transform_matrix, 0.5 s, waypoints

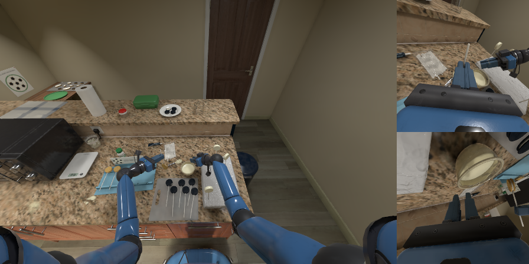R 644 25 1004, 47 62 -63, -66 72 22, 15. L 614 221 1088, 71 -65 -28, -62 -76 18, 3. Base. Camera 112 -2 1776, 72 -1 -69, -2 -100 0
right matrix: -0.587 -0.662 0.466 0.644 -0.316 0.717 0.622 0.025 -0.746 0.218 -0.630 1.004; gripper: 0.015
left matrix: 0.329 -0.624 0.709 0.614 -0.044 -0.760 -0.649 0.221 0.943 0.182 -0.278 1.088; gripper: 0.003
base: 0.000 0.000 0.000

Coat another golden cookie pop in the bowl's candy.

right matrix: -0.587 -0.662 0.465 0.644 -0.316 0.717 0.622 0.025 -0.746 0.218 -0.630 1.004
left matrix: 0.642 -0.357 0.678 0.633 0.502 -0.472 -0.725 0.159 0.579 0.806 -0.124 1.068; gripper: 0.006
